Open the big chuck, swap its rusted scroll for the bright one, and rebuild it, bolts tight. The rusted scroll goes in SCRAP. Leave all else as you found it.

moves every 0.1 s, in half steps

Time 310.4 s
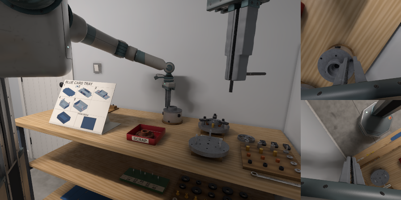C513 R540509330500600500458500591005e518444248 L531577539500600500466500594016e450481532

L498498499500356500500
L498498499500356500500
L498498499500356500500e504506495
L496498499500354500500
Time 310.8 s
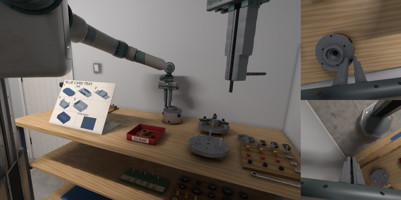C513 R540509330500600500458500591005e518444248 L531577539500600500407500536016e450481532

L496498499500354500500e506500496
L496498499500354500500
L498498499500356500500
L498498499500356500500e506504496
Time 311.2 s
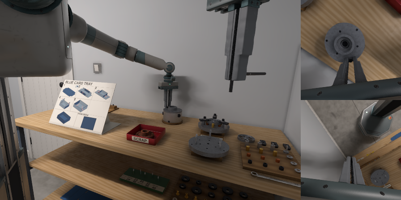C513 R540508330500600500458500591005e518444248 L531577538499600500411500454016e450481532

L498498499500356500500
L498498499501372498500
L498498499501416498500
L497498501501460498484
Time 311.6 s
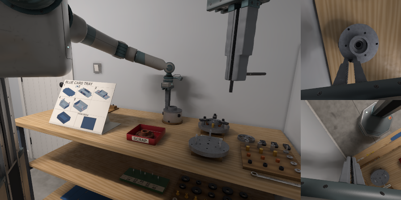C513 R540509330500600500458500591005e518444248 L531577538500600500462500408016e450482532

L497498501500488500500
hold
hold
L496498499500518500500
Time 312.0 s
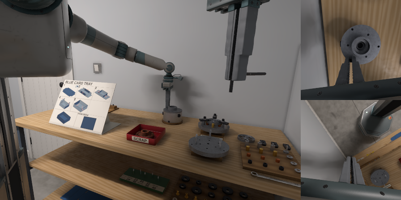C513 R540509330500600500458500591005e518444248 L531577539500600500471500404009e450482532

L496498499500562500500e508498497
L496498499500606500500
L496498499500632500500
L496498499500642500500e508496497
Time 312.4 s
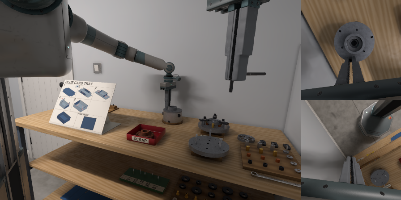C513 R540509330500600500458500591005e518444248 L531577539500600500430500429009e450482532

L496498499500644500500
L496498499500646500500
L496498499500644500500
L498498499500644500500e510498495
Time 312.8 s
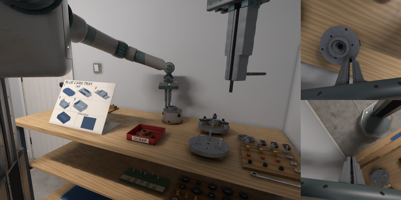C513 R540509330500600500458500591005e518444248 L531577539500600500400500506009e450481532

L498498499500644500500
L498498499500646500500
L498498499500646500500
L498498499500646500500e510498495
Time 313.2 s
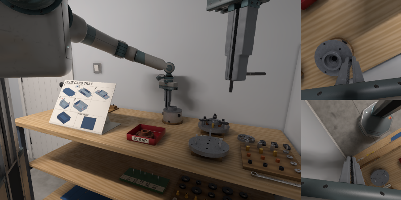C513 R540509330500600500458500591005e518444248 L531577539500600500431500572009e450481532

L498498499500644500500
L498498499500644500500
L499498497501644498500
L499498497501646498500e505500498
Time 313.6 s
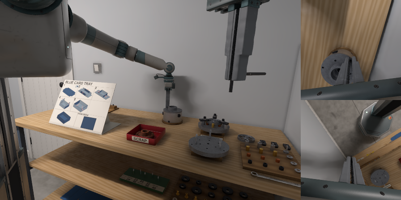C513 R540509330500600500458500591005e518444248 L531577539500600500519500598009e450481532

L499498497500646500500
L499498497500646500500
L499498497500646500500e506500496
L499498497498646499500
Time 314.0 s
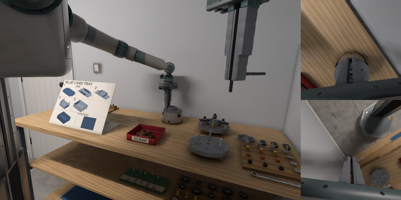C513 R540508330500600499458500591005e518444248 L531577539500600500587500550009e450481532

L497498497498644499500
L497498497498644499500e508500497
L497498497500644500500
L497498497500646500500
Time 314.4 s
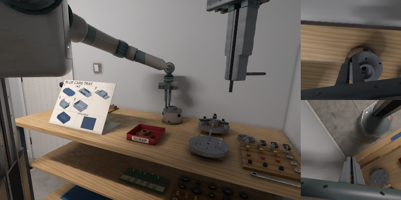C513 R540509330500600499458500591005e518444248 L531577539500600500595500468009e451480532

L497498497500646500500e506500496
L497498497498646499500
L497498497498638499500
L497498497500598500500
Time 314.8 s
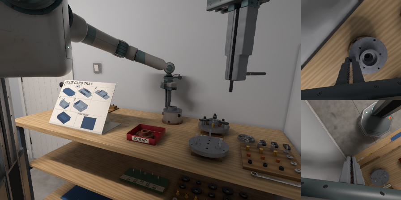C513 R540508330500600499458500591005e518444248 L531577539500600500539500408009e451480532

L497498497500552500500
hold
hold
hold
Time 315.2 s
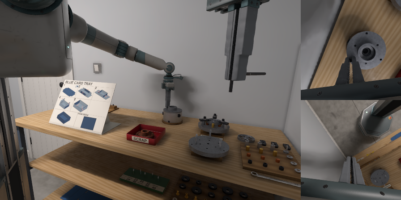C513 R540508330500600499458500591005e518444248 L531577539500600500516500401009e450480532

hold
L496498499500498500510
L496498499500498500507
hold
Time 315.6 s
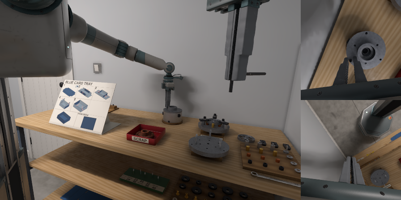C513 R540508330500600500458500591005e518444248 L531577539500600500517500401016e450480532

hold
L498498499500474500500e506500496
L498496499500430500500
L498496499500388500500e506500496
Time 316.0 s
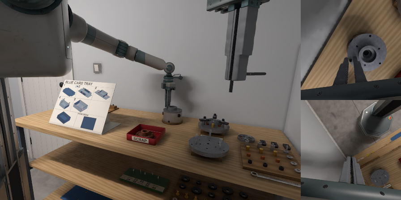C513 R540509330500600500458500591005e518444248 L531577539500600500539500408016e451480532

L498496499500364500500
L496498499500356500500e508498497
L498498499500356500500
L498498499500356500500
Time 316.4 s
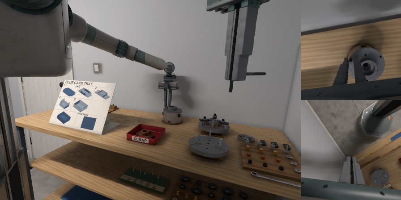C513 R540509330500600500458500591005e518444248 L531577539500600500590500457016e451480532

L498498499500356500500e506504496
L498498499500354500500
L498498499500354500500
L498498499500354500500e508502497
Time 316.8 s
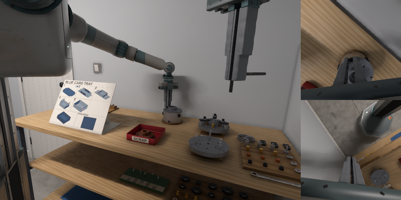C513 R540509330500600500458500591005e518444248 L531577539500600500592500539016e450480532

L496498499500356500500
L498496499500356500500
L496498499500356500500e503502497
L497498501500354500500
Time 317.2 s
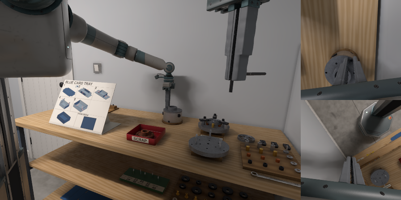C513 R540508330500600500458500591005e518444248 L531577538500600500531500595016e450481532

L497498501500354500500
L498498499500354500500e506502496
L496498499500356500500
L498498499500356500500
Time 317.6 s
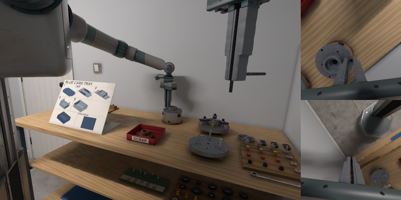C513 R540509330500600499458500591005e518444248 L531577539500600500440500580016e450481532

L498498499500354500500e508504495
L498498499500354500500
L496498499500354500500
L496498499500356500500e508502497
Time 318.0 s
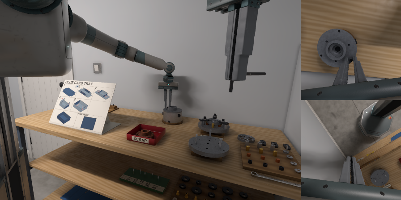C513 R540509330500600500458500591005e518444248 L531577539500600500400500507016e450481532

L496498499500356500500
L498496499500356500500
L498498499500354500500e504506495
L498498499500354500500
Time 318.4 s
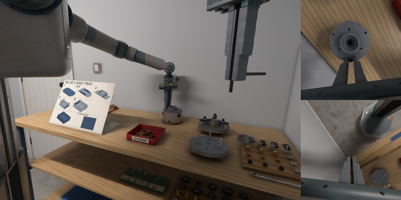C513 R540508330500600500458500591005e518444248 L531577539499600500429500430016e450482532

L498498499501368498500
L498498499501412498500e505500498
L498498499500456500484
hold
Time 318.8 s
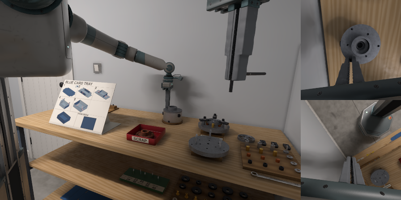C513 R540508330500600499458500591005e518444248 L531577539500600500471500404009e450481532

hold
hold
L499498497501514498500
L499498497501558498500
L498498499501602498500
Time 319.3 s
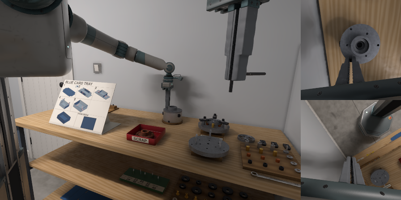C513 R540509330500600499458500591005e518444248 L531577539500600500467500405009e450481532

L498498499500632500500e508500497
L497498497500642500500
L497498497500644500500
L497498497500644500500e508500497
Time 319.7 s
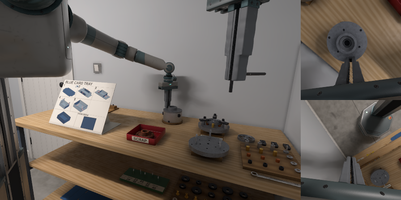C513 R540509330500600500458500591005e518444248 L531577539500600501407500462009e450481532

L497498497500644500500
L497498497500646500500
L497498497500646500500e508500497
L497498497499646502500
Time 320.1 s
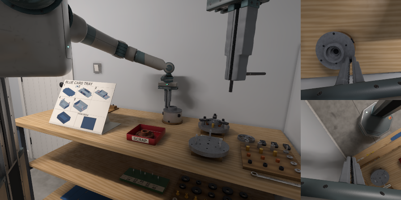C513 R540508330500600499458500591005e518444248 L531577539500600501411500545009e450481532

L497498497499644502500
L497498497500644500500e512500496
L497498497500644500500
L497498497500646500500
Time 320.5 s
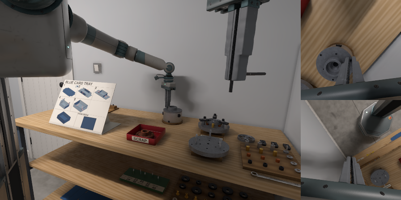C513 R540509330500600499458500591005e518444248 L531577539500600500475500597009e450480532

L497498497500646500500
L496498499500646500500e508498497
L496498499500644500500
L496498499500644500500
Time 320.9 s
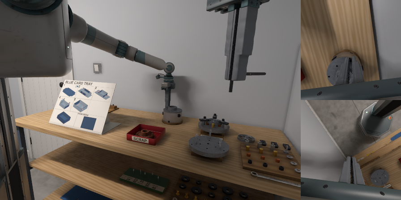C513 R540508330500600499458500591005e518444248 L531577539500600500547500588009e450480532

L496498499500644500500
L496498499500646500500e506500496
L496498499500646500500
L496498499500646500500
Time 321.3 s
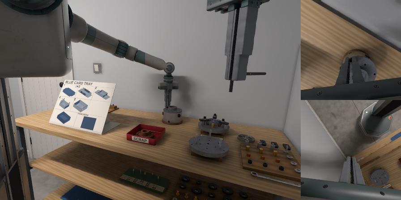C513 R540508330500600499458500591005e518444248 L531577539500600500599500512009e450480532

L498498499500644500500e508500495
L498498499500644500500
L498498499500644500500
L498498499500646500500
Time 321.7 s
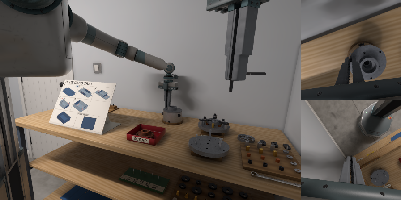C513 R540508330500600500458500591005e518444248 L531577539500600500575500433009e451480532

L498498499500640500500e506502496
L498498499500602500500
L498498499500556500500
hold
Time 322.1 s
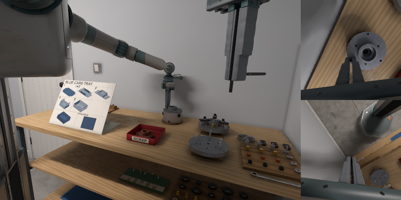C513 R540509330500600500458500591005e518444248 L531577539500600500522500402009e451480532

hold
hold
hold
L499498497500500500510
hold
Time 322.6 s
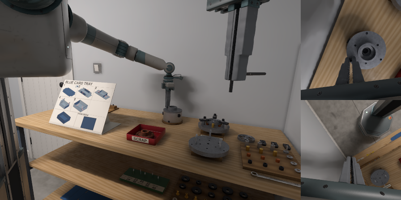C513 R540508330500600500458500591005e518444248 L531577539500600500517500401009e451480532

hold
hold
L496490500
L496472500
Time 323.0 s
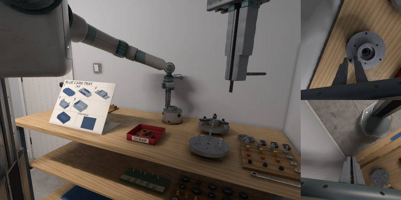C513 R540509330500600500458500591005e518444248 L531577539499600500517500401019e451480532

L489456502500490500500
L473444505500466500500
L443442515500436500500e446462531
L406448526500406500500
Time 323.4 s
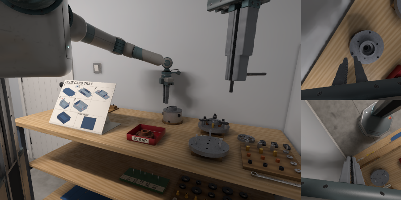C513 R540509330500600500458500591005e518444248 L526568540500600500539500408019e446476535

L374458539500384500503
L353468549498368499500
L346476555498362499500e361478534
L344484560498358499500e364482525
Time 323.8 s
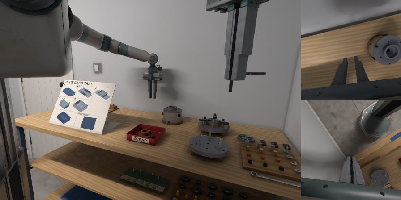C513 R539508330500600500458500591005e518444248 L502563548501600500592499460022e423471543

L347492564499358502500e366478515
L348496566499358502500
L351498570499360502500
L353500572499360502500
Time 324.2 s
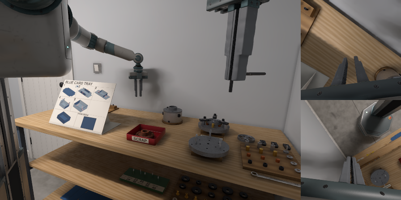C513 R540509330500600500458500591005e518444248 L479562559500600500595500532022e399467545

L353504577500360500500
L353506581500358500500
L356510584500358500500
L360514586499358502500
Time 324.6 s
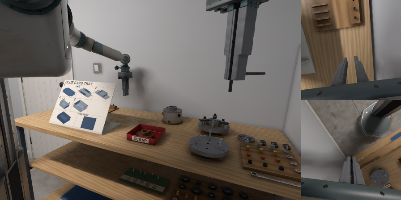C513 R540508330500600500458500591005e518444248 L452564574501600500531500595022e380465542

L363520589499360502500
L366524592500360500500
L373532593502362501500
L383542588502368501500
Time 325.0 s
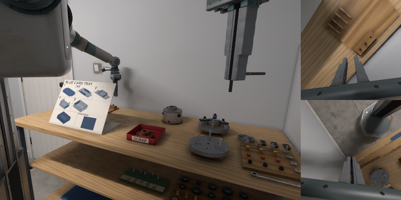C513 R540508330500600500458500591005e519444248 L432568588501600499460501592022e372464540

L400552577502380501500
L428558558502400501500
L455558539502426501500
L478554519502456501500
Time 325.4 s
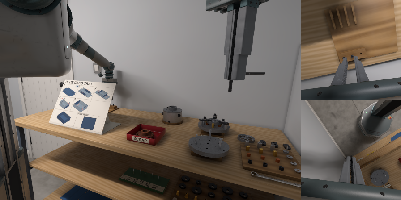C513 R540508330500600499458500591005e519444248 L418579600500600500412500547022e374467541

L489542506502478501500
hold
hold
L499498497500500500500
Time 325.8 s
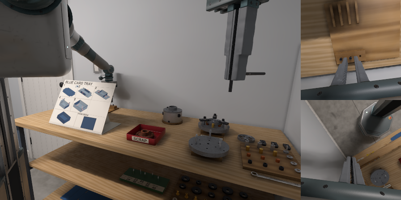C513 R540508330500600499458500591005e519444248 L417583601500600500409500541022e377469541

hold
hold
L499506497
L499512497
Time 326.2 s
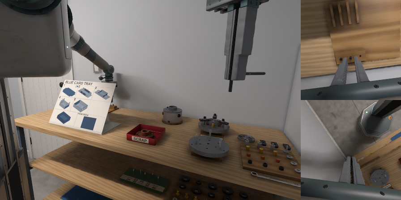C513 R540508330500600499458500591005e519444248 L417584601500600500409500541022e377469541

L499520497
L499520497
L499520497
L499516497
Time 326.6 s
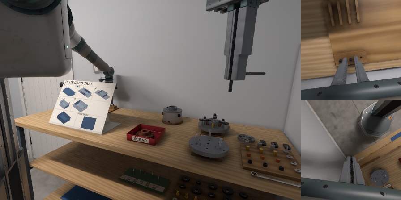C513 R540508330500600499458500591005e519444248 L417588601500600500409500541022e379471542

L499508497
hold
hold
L499496497500500500478
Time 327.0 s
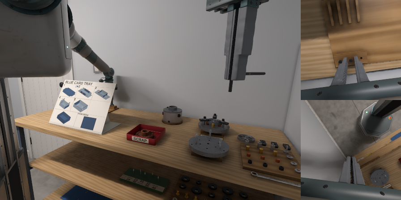C513 R540508330500600499458500591005e519444248 L417589601500600500409500541019e380472542

hold
hold
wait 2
L499488497
L499478497
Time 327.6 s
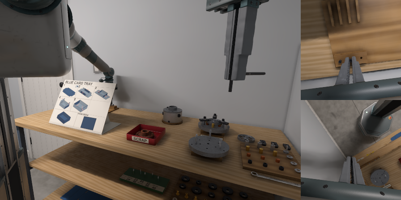C513 R540508330500600499458500591005e519444248 L417589601500600500409500541009e380472542

L499464497
L499456497
L499452497
L499452497
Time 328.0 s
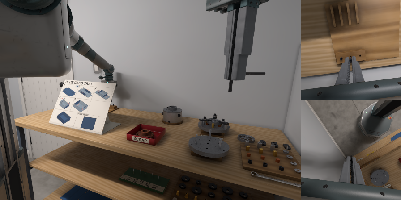C513 R540508330500600499458500591005e519444248 L417582601500600500409500542009e377469541

L499456497
L499462497
hold
L499486497
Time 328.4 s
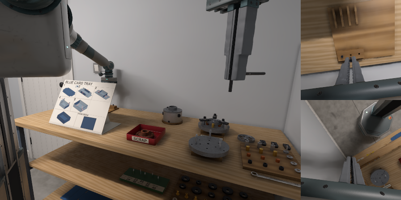C513 R540508330500600499458500591005e519444248 L417576601500600500409500541009e374466541

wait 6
L500496496
hold
hold
hold
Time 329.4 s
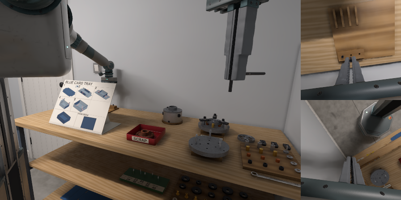C513 R540508330500600499458500591005e519444248 L417576600500600500409500541009e373466541

L519486484500492500500
L541476466500484500500
L573468444500474500500
L594466427500468500500
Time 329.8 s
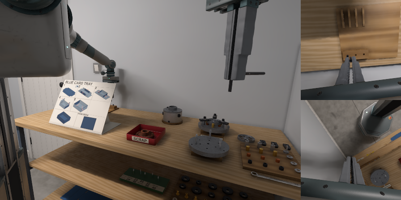C513 R540508330500600499458500591005e519444248 L423573596500600500406500534009e373465540

L613466412500462500500
L622468405500460500500
L625472402500458500500
L628474401498458499500
